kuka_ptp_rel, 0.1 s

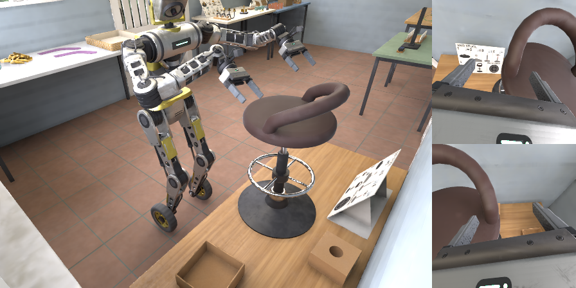R joints 75 33 -69 112 25 -93 -122, 566 -131 681, 84 -12 -53, 0 -98 22, 110. L joints 55 59 -41 107 56 -59 -155, 586 280 683, 81 -21 -55, -25 -97 1, 110. Torso joints 442. Base. Camera 1031 -908 1094, -52 64 -56, 79 62 -3

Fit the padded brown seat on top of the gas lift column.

END
